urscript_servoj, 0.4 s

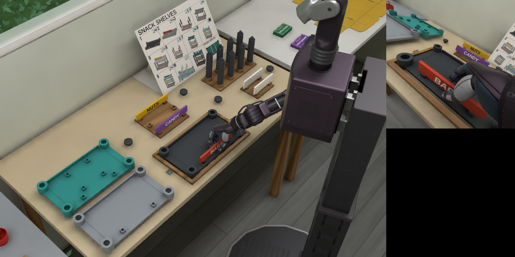R joints -2 37 -48 116 -11 -53 80, 357 -74 40, 10 34 -94, 99 -14 6, 17, tips 13 24 105, 17 55 105, 3 53 105, -10 53 103, -23 53 92. Torso joints 792. Base. Camera -23 1121 1405, 26 -65 -71, -93 -38 1
servoj([-0.0364, 0.6482, -0.8446, 2.0266, -0.1894, -0.9237, 1.3999])
rq_move(201)
set_thumb([0.013, 0.024, 0.105])
set_index([0.017, 0.055, 0.105])
set_middle([0.003, 0.053, 0.105])
set_ring([-0.010, 0.053, 0.103])
set_little([-0.023, 0.053, 0.092])
set_torso([0.792])
set_base([0.000, 0.000, 0.0000])

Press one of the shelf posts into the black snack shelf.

servoj([-0.0375, 0.6542, -0.8424, 2.0409, -0.1849, -0.9326, 1.3982])
rq_move(200)
set_thumb([0.013, 0.024, 0.104])
set_index([0.017, 0.054, 0.106])
set_middle([0.003, 0.054, 0.105])
set_ring([-0.010, 0.055, 0.103])
set_little([-0.023, 0.056, 0.092])
set_base([0.000, 0.000, -0.0001])
